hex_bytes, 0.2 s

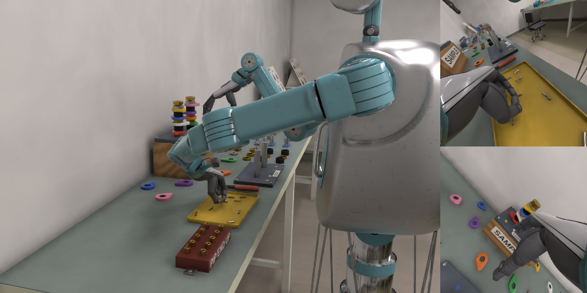R 8 297 1587, 0 100 0, -99 0 16, 96, tips 15 -12 123, 21 106 124, 4 106 125. L 10 500 1263, 32 94 -12, -34 0 -94, 0, tips 18 -37 106, 19 -53 108, 7 -44 67. Base. Camera 517, 0 25 97, 100 0 0

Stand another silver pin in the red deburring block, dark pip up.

8008008008008008000008008008008008008008008008008068057FB800800800FF7800800800800800800800800800800800800
